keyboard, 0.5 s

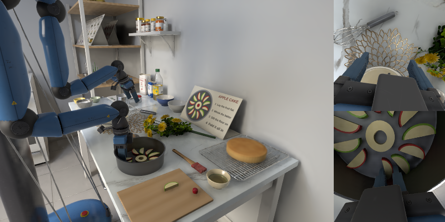R -190 482 738, 0 100 0, 3 0 -100, 19. L -217 346 1209, 31 92 23, 61 0 -79, 94. Base. Camera 502, 0 34 94, 100 0 0

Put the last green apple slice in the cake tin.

R> r11 z15
